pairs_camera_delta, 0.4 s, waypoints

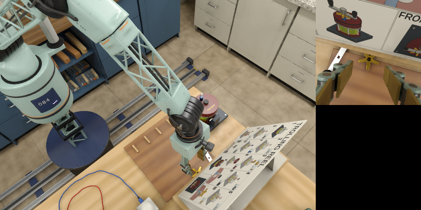R 150 237 980, 19 62 76, -68 65 -36, 70. Camera 1056, -7 -55 -83

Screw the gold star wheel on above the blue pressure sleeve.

position x=+12 y=+39 z=+49 rotation rx=-1.1 ry=+0.4 rz=+0.0 grip=-1
